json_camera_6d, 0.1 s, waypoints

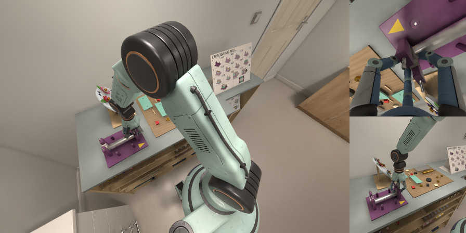R -232 85 696, -3 57 82, -89 -40 24, 36, tips 0 -22 146, 30 17 147, -18 11 146. Base. Camera 691, 0 -57 -82
{"arm": {"position": [-0.232, 0.085, 0.696], "rotation": [-0.464, 0.718, -0.519, -0.885, -0.398, 0.242], "gripper": 0.036, "thumb": [0.000, -0.022, 0.146], "index": [0.030, 0.017, 0.147], "middle": [-0.018, 0.011, 0.146]}, "base": [0.000, 0.000, 0.000]}

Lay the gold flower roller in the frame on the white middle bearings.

{"arm": {"position": [-0.232, 0.085, 0.696], "rotation": [-0.456, 0.721, -0.521, -0.889, -0.392, 0.237], "gripper": 0.036, "thumb": [0.000, -0.021, 0.145], "index": [0.030, 0.017, 0.147], "middle": [-0.018, 0.011, 0.146]}, "base": [0.000, 0.000, 0.000]}
